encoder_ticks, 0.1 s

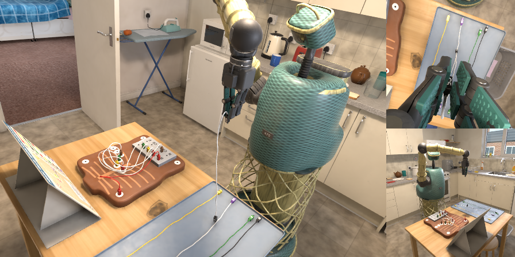R joints 152 12 53 95 -27 -80 48, 611 70 468, -5 0 -100, -11 99 0, 11. Torso joints 513. Base. Camera 1241 535 846, -61 -60 -51, -75 65 12
3780,2188,2648,3127,1738,1136,2589,11,513,0,0,2048

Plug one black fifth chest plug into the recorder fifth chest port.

3782,2185,2646,3119,1733,1134,2585,0,513,0,0,2048
